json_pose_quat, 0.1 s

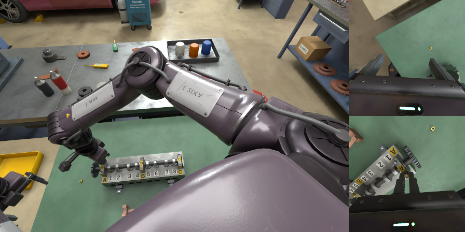R 485 61 144, 0 0 -100, 89 46 0, 9. L 479 306 182, 0 0 -100, 50 -87 0, 110. Base. Head -36 54. Camera 115 -41 791, 47 -35 -81, -59 -81 0
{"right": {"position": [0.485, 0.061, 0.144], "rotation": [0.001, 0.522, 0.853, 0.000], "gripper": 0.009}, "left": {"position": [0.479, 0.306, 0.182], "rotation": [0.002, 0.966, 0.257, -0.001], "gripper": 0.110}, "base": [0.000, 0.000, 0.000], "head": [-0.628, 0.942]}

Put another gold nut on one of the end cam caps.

{"right": {"position": [0.485, 0.060, 0.142], "gripper": 0.000}, "left": {"position": [0.479, 0.307, 0.182]}}
